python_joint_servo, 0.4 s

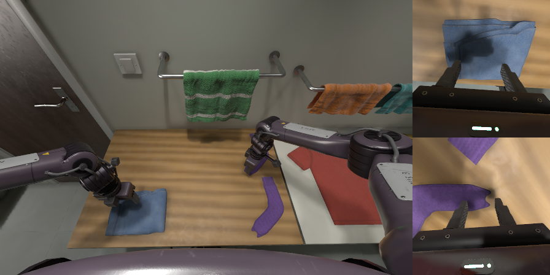R joints 69 31 -104 66 -60 -7 74, 518 -216 820, -1 0 -100, -78 63 0, 49. L joints 83 72 -117 119 -60 -18 -48, 333 305 905, 0 0 -100, 1 -100 0, 73. Torso joints 850. Base. Head 0 52. Camera 131 1 1553, 61 0 -79, 0 -100 0
right.servo_j([1.204, 0.543, -1.821, 1.155, -1.044, -0.115, 1.296])
right.gripper.move(0.049)
left.servo_j([1.445, 1.262, -2.045, 2.071, -1.047, -0.308, -0.830])
left.gripper.move(0.073)
torso.move(0.850)
base.move(0.000, 0.000, 0.000)
head.move(0.002, 0.907)

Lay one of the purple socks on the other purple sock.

right.servo_j([1.163, 0.506, -1.811, 1.074, -1.021, -0.111, 1.326])
head.move(0.002, 0.905)
